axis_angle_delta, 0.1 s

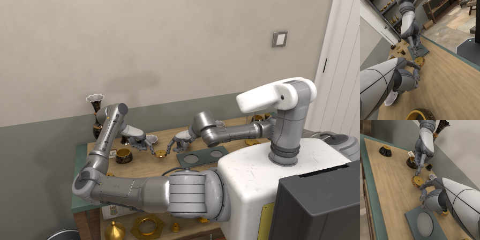R 565 121 859, 0 0 -100, 80 60 0, 0, tips 27 84 102, 31 118 131, 6 44 69, -11 41 63. L 649 307 857, 0 1 -100, 5 100 1, 0, tips 27 -85 102, 31 -118 131, 6 -43 71, -11 -41 63. Base. Camera -397 383 1593, 85 -23 -48, -27 -96 -3

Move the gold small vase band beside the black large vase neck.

right position: 1.0 -3.2 0.1; rotation: -0.10 0.59 0.80 0.5; thumb: 0.0 -0.1 0.1; index: 0.4 0.9 -0.4; middle: 0.0 0.0 0.0; ring: 0.0 0.0 0.0
left position: 1.0 -3.6 0.1; rotation: -0.93 -0.35 -0.10 0.5; thumb: 0.0 0.0 0.0; index: 0.2 -1.3 -0.5; middle: 0.0 0.0 -0.2; ring: 0.0 0.0 0.0
base: 0.0 0.0 0.0
